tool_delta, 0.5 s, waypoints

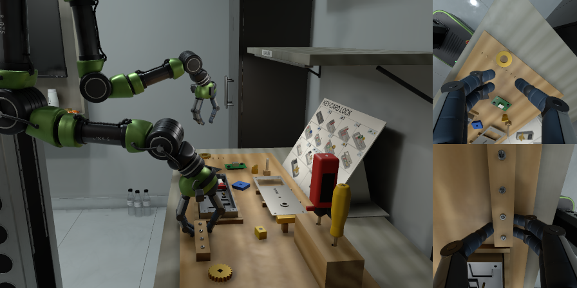R -42 430 791, 1 100 -1, -98 1 -17, 23, tips 0 -23 144, 12 19 146, -12 17 146. L -43 297 1409, -1 100 0, 79 1 62, 31, tips 0 25 146, 12 -23 147, -12 -23 147. Base. Camera 465, 0 27 96, 100 0 0

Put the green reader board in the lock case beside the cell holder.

R477515500499498499485t500537480i500474488m500475487 L503500500500499500501t500500500i500500500m500500500 B500501501
